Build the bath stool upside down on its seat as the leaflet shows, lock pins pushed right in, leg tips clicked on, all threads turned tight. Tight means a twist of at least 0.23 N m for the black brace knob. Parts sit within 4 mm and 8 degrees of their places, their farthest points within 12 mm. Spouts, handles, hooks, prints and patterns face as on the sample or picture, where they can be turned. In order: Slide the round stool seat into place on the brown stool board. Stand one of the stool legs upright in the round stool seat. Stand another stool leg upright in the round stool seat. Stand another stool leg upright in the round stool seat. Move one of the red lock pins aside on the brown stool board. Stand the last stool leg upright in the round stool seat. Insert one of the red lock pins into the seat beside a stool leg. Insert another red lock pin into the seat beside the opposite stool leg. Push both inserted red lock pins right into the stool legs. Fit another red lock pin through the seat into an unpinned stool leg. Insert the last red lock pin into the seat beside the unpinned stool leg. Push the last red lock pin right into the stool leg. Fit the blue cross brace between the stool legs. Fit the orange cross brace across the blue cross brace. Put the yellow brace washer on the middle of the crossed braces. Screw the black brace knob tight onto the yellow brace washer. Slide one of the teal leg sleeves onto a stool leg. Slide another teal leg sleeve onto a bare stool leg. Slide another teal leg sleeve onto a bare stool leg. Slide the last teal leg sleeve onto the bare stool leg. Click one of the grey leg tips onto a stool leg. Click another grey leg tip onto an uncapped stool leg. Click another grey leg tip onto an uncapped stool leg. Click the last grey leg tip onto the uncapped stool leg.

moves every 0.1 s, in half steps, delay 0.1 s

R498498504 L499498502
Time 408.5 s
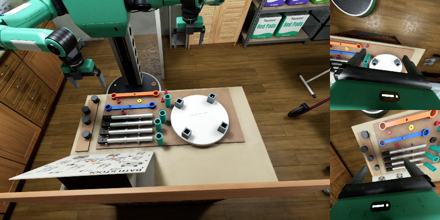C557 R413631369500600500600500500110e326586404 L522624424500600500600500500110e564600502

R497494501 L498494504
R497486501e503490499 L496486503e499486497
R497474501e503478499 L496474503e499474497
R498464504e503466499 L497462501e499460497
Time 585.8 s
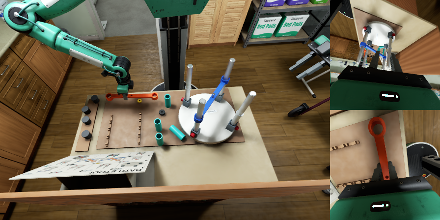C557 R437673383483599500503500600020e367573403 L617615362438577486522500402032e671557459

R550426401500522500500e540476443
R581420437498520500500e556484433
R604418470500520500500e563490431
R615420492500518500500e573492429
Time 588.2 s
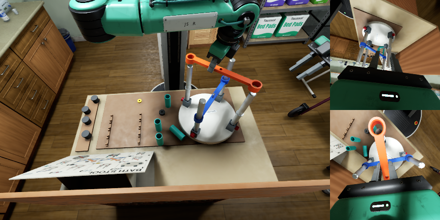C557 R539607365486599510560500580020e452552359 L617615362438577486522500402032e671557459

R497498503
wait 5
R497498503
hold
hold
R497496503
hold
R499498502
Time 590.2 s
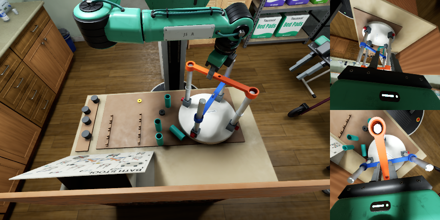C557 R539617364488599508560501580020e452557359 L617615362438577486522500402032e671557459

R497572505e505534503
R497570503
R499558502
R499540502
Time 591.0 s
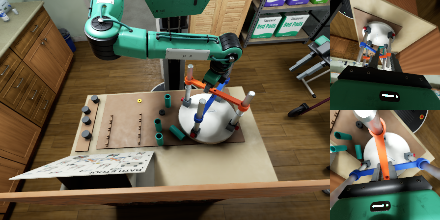C557 R539637364488599508560501580020e453567360 L617615362438577486522500402032e671557459

R499496502
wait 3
R499504502500498500500
R500510502
R499516502
R499520502500500498500
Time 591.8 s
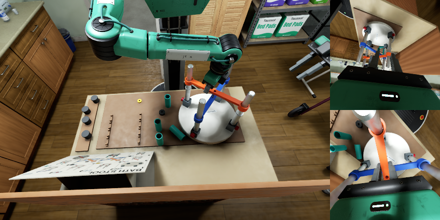C557 R540638364487599508560501580020e454568360 L617615362438577486522500402032e671557459

R499524502
R498526500
R498524500
R497520503
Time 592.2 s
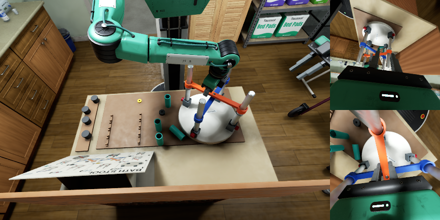C557 R540643364488599508560501580020e454571361 L617615362438577486522500402032e671557459

R497510503
hold
hold
R499500502500500498517
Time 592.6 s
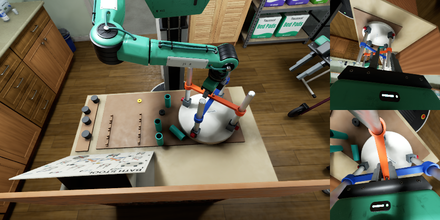C557 R539646364487599508560501580020e454573361 L617615362438577486522500402032e671557459

hold
hold
R498498500
R498496500
R498484500
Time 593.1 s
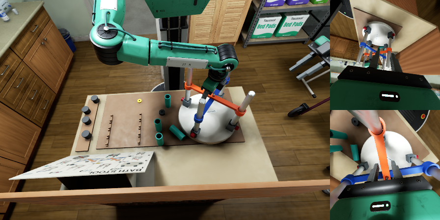C557 R540646364488599508560501580037e454573361 L617615361438577486522500402032e671557459

R496470501
R484450500e484468494
R464436496500498498500
R429436487497496497500
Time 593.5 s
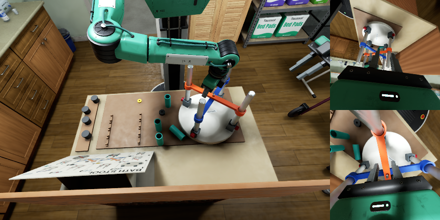C557 R539640364488599508560501580037e452570361 L617615361438577486522500402032e671557459

R397450482497496497500
R377466485499496496500e379476509
R371484495499494496500e373480519
R376514514497494497500
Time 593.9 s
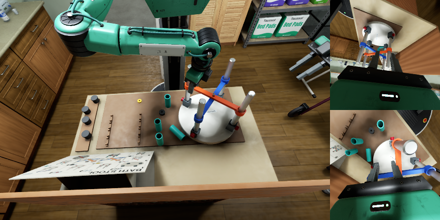C557 R520630360491599506557500582037e432563361 L617615361438577486522500402032e671557459

R387544534497494497500
R396566548497494497500
R404576552497494497500
R407580556499494496500
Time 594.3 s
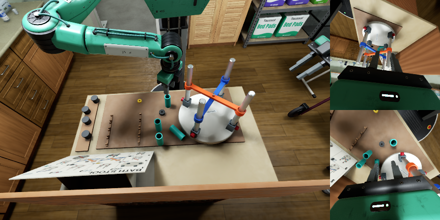C557 R495637365494600504553500585037e407565368 L617615362438577486522500402032e671558459

R407580556499496496500e417526555
R407578556497496497500
R407578556497496497500
R408580553497494497500
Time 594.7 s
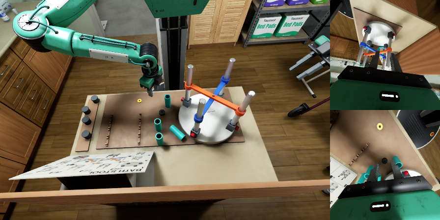C557 R476654377496600502550500586037e389572380 L617615361438577486522500402032e671557459

R410580551497496497500
R421578546497496497500
R437572538
R464556521500498500500
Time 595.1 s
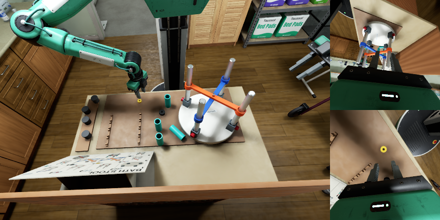C557 R457672388499600500547500588037e374577396 L617615362438577486522500402032e671557459

R485540508500498500500e502510501
R496522501
hold
hold
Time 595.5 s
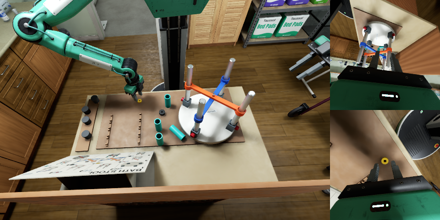C557 R453681390499600500546500589037e372579399 L617615361438577486522500402032e671557459

hold
hold
R500500500
hold
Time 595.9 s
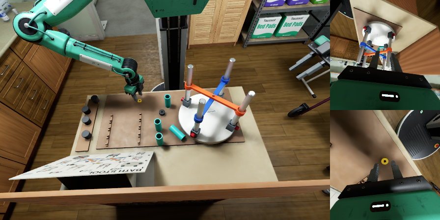C557 R453681390499600500546500589037e372579399 L617615362438577486522500402032e671557459

hold
hold
R499514502
R498530500
R498538500
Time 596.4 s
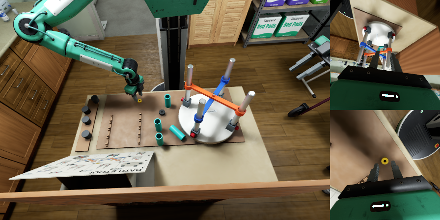C557 R453682390499600500546501589037e373580398 L617615362438577486522500402032e671557459

R500536500
R500524502
hold
hold
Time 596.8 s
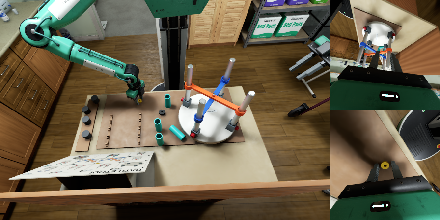C557 R453690390499600500546500589037e375584398 L617615361438577486522500402032e671557459

hold
R498498500500502500482
hold
hold
hold
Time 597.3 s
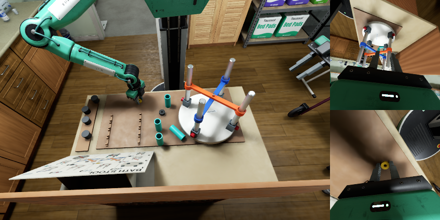C557 R453689390499600500547500588024e375584398 L617615362438577486522500402032e671557459

R499490502
R500474502
R511448493
R526420481e503468481
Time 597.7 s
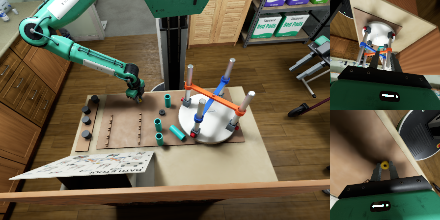C557 R453687390499600500547500588023e374583398 L617615361438577486522500402032e671557459

R548402470e516462463
R566396457500502500500e535464448
R574396449500504500500e549462439
R577396446
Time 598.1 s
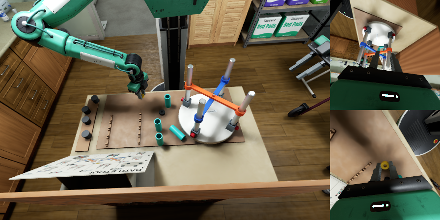C557 R462668383499600500547501588023e377576392 L617615362438577486522500402032e671557459

R578396448500502500500
R576396448500504500500
R580400449
R589406453500502498500e579458444
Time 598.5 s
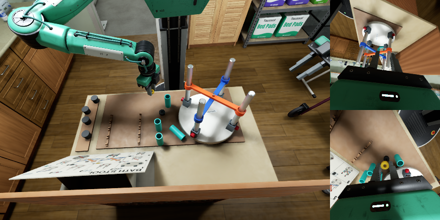C557 R479646372499600500550501587023e389568379 L617615361438577486522500402032e671557459

R603418458500504500500e597464441
R615434466500504500500e610476444
R626452475500504500500e623486449
R632470484500504498500e630494458
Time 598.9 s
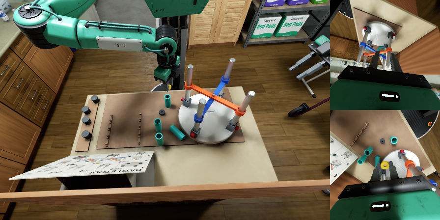C557 R501629362499600500552501585023e409560367 L617615361438577486522500402032e671557459

R634484492e632500468
R635494498500502498500e633506478
R624504501500504498500e625508488
R601512502e604514497
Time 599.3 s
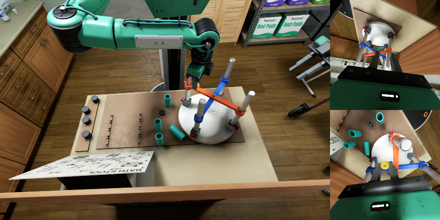C557 R529625360499600501554500584023e437560360 L617615362438577486522500402032e671557459

R566522500
R531530501
R506528501
R496516501
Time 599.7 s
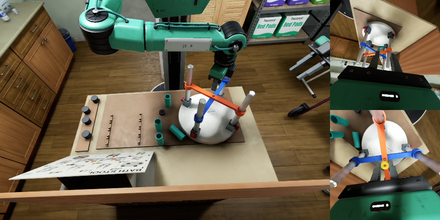C557 R546629360499600500555500584023e452563360 L617615362438577486522500402032e671557459

R496504501
hold
hold
hold
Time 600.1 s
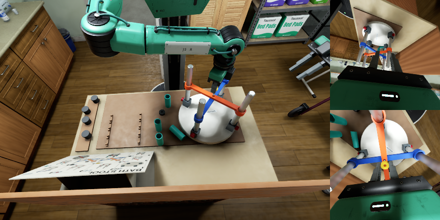C557 R546631360500600500555500584023e453564360 L617615362438577486522500402032e671557459

hold
hold
R498508500
R500516500
R502522500498500500500
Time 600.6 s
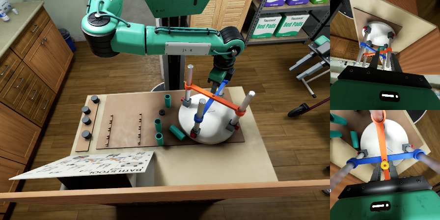C557 R546633360500600500555500584023e453564360 L617615362438577486522500402032e671557459

R500522500
R498520500
R498520500
R499520502
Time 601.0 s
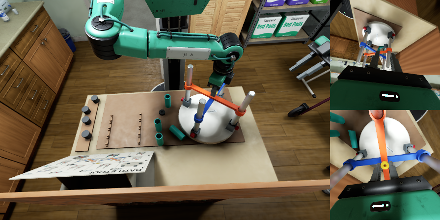C557 R546637359499600499555501584023e454567360 L617615362438577486522500402032e671557459

R499518502
R499514502500500500500
R499510502
R499506502
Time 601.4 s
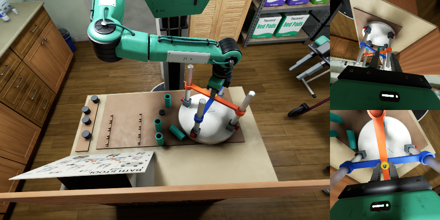C557 R546641359499600500555501584023e454570361 L617615362438577486522500402032e671557459

hold
hold
R496502501
R496502501500500500522 L499498502500500500518
hold
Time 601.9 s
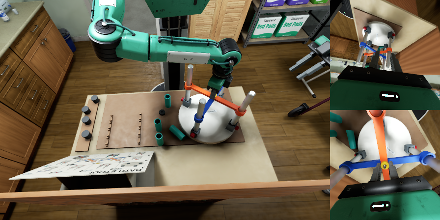C557 R546642359499600500555501584025e454570361 L617615362438577486522500402032e671557459

hold
hold
R499494502 L494498501
R499480502 L487508497500498502500
R494464501500498500500e499476496 L475520492499496504500
